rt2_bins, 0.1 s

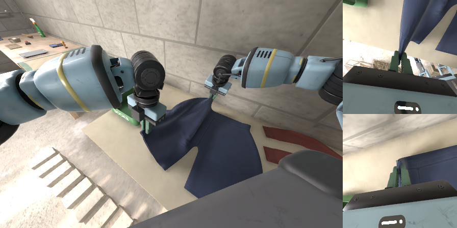R 615 -400 132, 31 -20 -93, -79 -60 -13, 8. L 448 -13 196, -1 16 -99, -79 -61 -9, 9. Base. Head -17 46. Camera 188 -24 521, 67 -21 -72, -30 -96 0

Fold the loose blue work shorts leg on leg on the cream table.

0 121 122 131 129 122 128 238 121 122 134 131 127 128 242 128 128 128 128 128
